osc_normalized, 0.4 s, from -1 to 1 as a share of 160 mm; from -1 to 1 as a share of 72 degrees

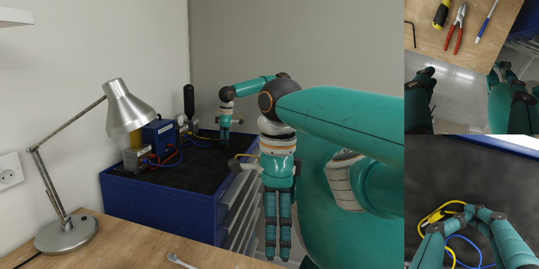R 357 -386 22, 4 -1 -100, 1 100 -1, 0, tips 0 -6 141, 12 -5 143, -12 -5 143. L 236 301 114, 0 0 -100, 0 -100 0, 126, tips 0 75 145, 12 -74 147, -12 -74 147. Base. Camera 309 720 418, 13 -95 -30, -99 -13 -2

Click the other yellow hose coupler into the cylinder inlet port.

[-0.070, 0.036, -0.002, 0.002, 0.003, 0.074, 1.00, 0.000, 0.006, -0.003, 0.000, 0.000, 0.000, 0.000, 0.000, 0.000, 0.000, 0.000, 0.000, 0.000, 0.000, 0.000, -1.00, 0.000, 0.000, 0.000, 0.000, 0.000, 0.000, 0.000, 0.000, 0.000, 0.000, 0.000, 0.000]
